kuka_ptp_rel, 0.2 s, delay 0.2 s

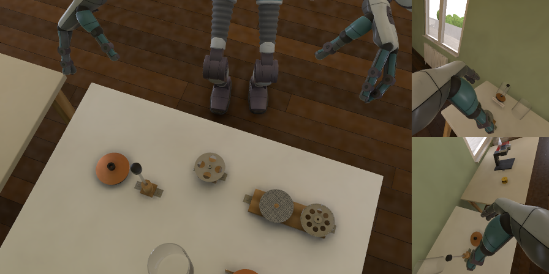R joints 117 79 -44 141 -108 108 -18, 585 -364 1139, 75 32 -58, 7 -91 -42, 119, tips 21 -14 152, 30 130 154, 6 130 155. L joints 108 68 -30 142 61 -91 115, 610 233 1204, 56 -55 -62, -76 -64 -13, 119, tips 21 14 152, 30 -130 154, 6 -130 154. Torso joints 291. Base. Camera 1139 17 2011, -40 -8 -92, -11 99 -4

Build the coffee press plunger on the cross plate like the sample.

R: PTP_REL {A1 -0.04, A2 -0.05, A3 -0.05, A4 -0.07, A5 -0.07, A6 -0.01, A7 -0.03}
L: PTP_REL {A1 -0.45, A2 -0.61, A3 -1.15, A4 -0.72, A5 -0.85, A6 0.64, A7 -3.05}
L: GRIP(114.3)
L: SET_thumb({thumb_x 0.0, thumb_y -4.9, thumb_z 1.0})
L: SET_index({index_x 0.0, index_y 5.0, index_z 1.0})
L: SET_middle({middle_x 0.0, middle_y 5.0, middle_z 0.0})
